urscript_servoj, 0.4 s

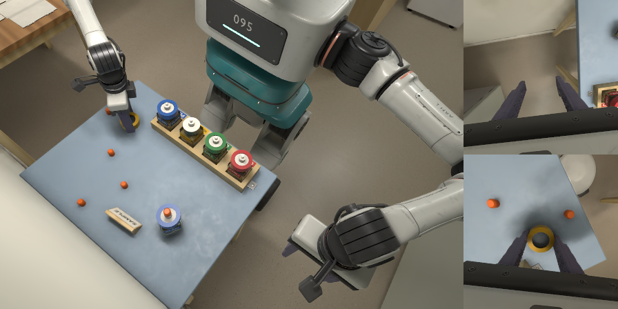R joints 70 61 -88 126 -107 84 -74, 347 -240 15, -1 0 -100, -64 -76 1, 57. L joints 97 72 -86 105 -85 100 -147, 420 385 179, 0 0 -100, 0 -100 0, 68. Torso joints 346. Base. Camera 608 272 800, -42 -22 -88, -60 79 9
servoj([1.2250, 1.0637, -1.5343, 2.1962, -1.8593, 1.4604, -1.2954]) # right
rq_move(141) # right
servoj([1.6848, 1.2633, -1.4948, 1.8312, -1.4852, 1.7387, -2.5654]) # left
rq_move(119) # left
set_torso([0.346])
set_base([0.000, 0.000, 0.0000])

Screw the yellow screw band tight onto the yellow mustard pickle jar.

servoj([1.2585, 1.0709, -1.5060, 2.2173, -1.8124, 1.4997, -1.2905]) # right
rq_move(157) # right
servoj([1.6849, 1.2641, -1.4947, 1.8318, -1.4852, 1.7384, -2.5656]) # left
set_base([0.000, 0.000, 0.0002])
